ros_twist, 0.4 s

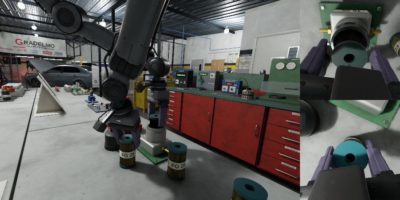R 388 -14 85, 29 19 -94, 56 -83 0, 58. L 526 8 134, 0 1 -100, -16 -99 -1, 82. Base. Camera 164 -444 323, 58 80 -18, 81 -58 3

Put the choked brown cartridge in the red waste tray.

right_twist: {linear: {x: 0.000, y: 0.000, z: 0.000}, angular: {x: 0.00, y: 0.00, z: 0.00}}
right_gripper: {position: 0.048}
left_twist: {linear: {x: 0.001, y: 0.001, z: -0.002}, angular: {x: -0.01, y: -0.01, z: 0.00}}
left_gripper: {position: 0.035}
cmd_vel: {linear: {x: 0.000, y: 0.000}, angular: {z: 0.000}}
